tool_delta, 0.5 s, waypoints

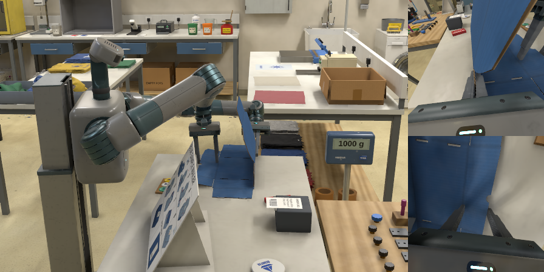R 2 798 2000, 8 100 -1, -99 8 11, 68. L 210 786 2041, -10 53 -84, -99 0 12, 3. Base. Camera 1617, -1 33 95, 100 2 0

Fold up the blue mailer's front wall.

R500465477499500500500 L499500502500500500497
